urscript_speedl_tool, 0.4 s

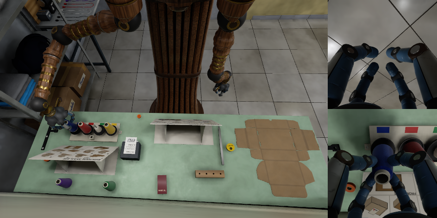R -712 1062 459, -1 100 2, 67 2 -74, 35, tips 0 -27 177, 28 -1 177, 0 27 177, -26 0 177. L 502 1549 992, 0 100 0, -100 0 6, 30, tips 0 24 178, 25 0 179, 0 -25 179, -25 0 179. Base. Camera 1975, -4 89 46, 100 5 0

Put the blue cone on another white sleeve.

speedl(in_tool([0.001, 0.003, 0.058, 0.00, 0.00, 0.00]), a=5) # right
rq_move(229) # right
set_thumb([0.000, 0.000, 0.000]) # right
set_index([0.000, 0.000, 0.000]) # right
set_middle([0.000, 0.000, 0.000]) # right
set_ring([0.000, 0.000, 0.000]) # right
speedl(in_tool([0.000, 0.000, 0.000, 0.00, 0.00, 0.00]), a=5) # left
rq_move(216) # left
set_thumb([0.000, 0.000, 0.000]) # left
set_index([0.000, 0.000, 0.000]) # left
set_middle([0.000, 0.000, 0.000]) # left
set_ring([0.000, 0.000, 0.000]) # left
set_base([0.000, 0.000, 0.000])
